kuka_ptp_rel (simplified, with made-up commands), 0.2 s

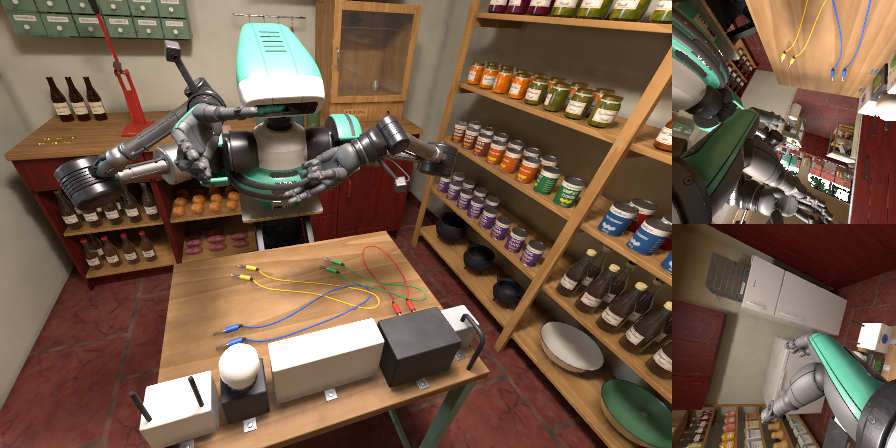R joints 101 55 -48 131 -140 88 -9, 509 -145 493, 81 57 14, 58 -73 -36, 96, tips 15 -12 123, 21 106 124, 4 106 125, -13 107 122, -28 104 102. L joints 99 53 -62 114 -47 60 19, 430 -14 347, 39 -92 -3, 64 25 73, 96, tips 15 12 123, 24 -105 124, 6 -106 125, -10 -40 66, -21 -39 60. Torso joints 207. Base. Camera 980 -131 658, -77 28 -58, 30 95 5

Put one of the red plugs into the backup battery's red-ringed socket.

R: PTP_REL {A1 0.28, A2 -0.23, A3 0.06, A4 -0.10, A5 0.09, A6 0.25, A7 -0.09}
L: PTP_REL {A1 6.38, A2 -1.23, A3 -10.37, A4 2.36, A5 -9.84, A6 9.00, A7 -4.31}
SET_torso({t1 -1.0})
